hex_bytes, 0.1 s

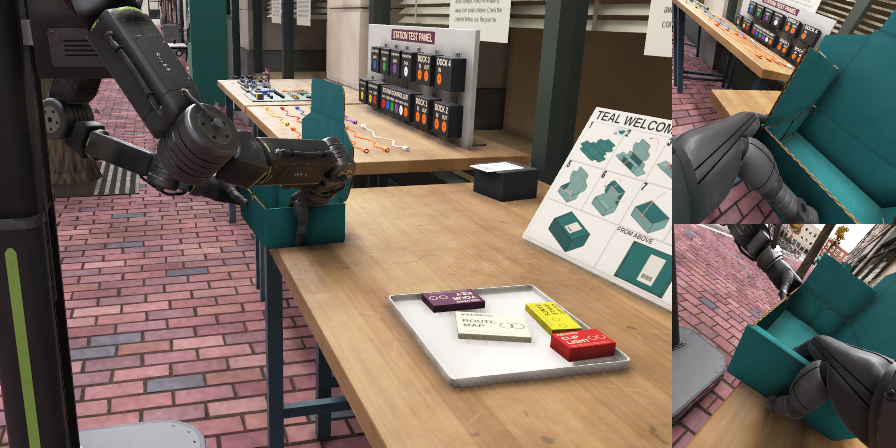R -75 418 1308, -17 99 0, -31 -6 95, 28, tips 11 17 104, 17 57 105, 4 59 105, -10 58 101, -24 58 92. L -169 390 1478, 87 40 -29, -27 -10 -96, 81, tips 13 19 98, 18 -95 100, 4 -98 100, -10 -99 97, -24 -96 80. Base. Camera 1236, 0 29 96, 100 -1 0

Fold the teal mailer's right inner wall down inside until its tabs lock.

8077F5801800800800D497FC8357F98017DD7FB8007F27F58008008008008008008008008008008008000008008008008007F17F2800800800800800800800800800800800800
